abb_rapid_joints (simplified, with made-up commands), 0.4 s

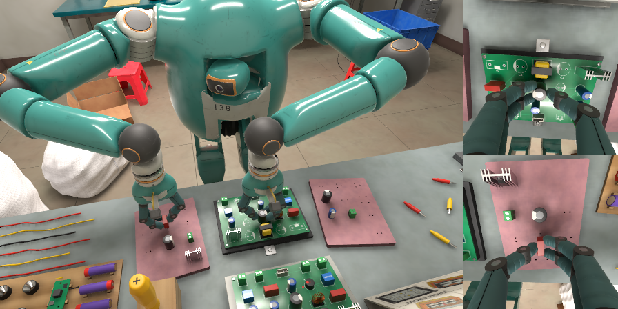R joints 74 71 -66 120 -99 83 -31, 402 -235 52, -1 -2 -100, 11 -99 2, 6, tips 0 -12 144, 12 11 146, -12 11 146. L joints 100 33 -87 95 -92 77 -6, 434 -4 49, 0 2 -100, 1 -100 -2, 15, tips 0 18 146, 12 -14 147, -12 -16 147. Torso joints 457. Base. Camera 808 -127 594, -73 11 -67, 19 98 -4
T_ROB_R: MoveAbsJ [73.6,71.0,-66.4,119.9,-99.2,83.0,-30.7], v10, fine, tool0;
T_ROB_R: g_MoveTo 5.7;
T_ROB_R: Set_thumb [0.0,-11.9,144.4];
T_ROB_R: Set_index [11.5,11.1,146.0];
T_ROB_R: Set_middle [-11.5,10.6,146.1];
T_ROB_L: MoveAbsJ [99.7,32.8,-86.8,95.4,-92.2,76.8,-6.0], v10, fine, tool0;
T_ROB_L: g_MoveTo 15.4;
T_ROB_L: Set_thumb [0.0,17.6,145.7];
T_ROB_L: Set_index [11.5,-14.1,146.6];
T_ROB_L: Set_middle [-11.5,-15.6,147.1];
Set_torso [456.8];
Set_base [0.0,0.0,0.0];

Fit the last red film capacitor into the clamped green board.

T_ROB_R: MoveAbsJ [76.3,69.5,-65.1,120.5,-96.8,85.8,-20.6], v80, fine, tool0;
T_ROB_R: g_MoveTo 0.0;
T_ROB_R: Set_thumb [0.0,2.8,137.4];
T_ROB_R: Set_index [11.5,-0.1,141.6];
T_ROB_R: Set_middle [-11.5,-1.7,140.8];
T_ROB_L: MoveAbsJ [100.0,33.0,-86.5,95.5,-91.7,77.2,-6.2], v20, fine, tool0;
T_ROB_L: g_MoveTo 25.6;
T_ROB_L: Set_thumb [0.0,21.6,145.7];
T_ROB_L: Set_index [11.5,-20.9,146.6];
T_ROB_L: Set_middle [-11.5,-21.5,147.2];
